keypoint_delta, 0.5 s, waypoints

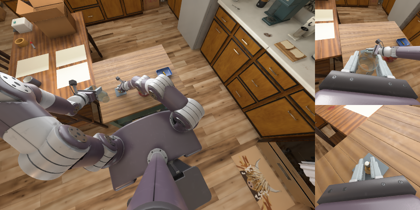R -365 858 503, -72 65 26, 34 0 94, 20. L -393 588 336, 5 62 79, 100 -1 -5, 50. Base. Camera 925, 0 93 36, 100 0 0

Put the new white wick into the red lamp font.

R500469500504501509498501493 L500500500495500500505499500 B500500500
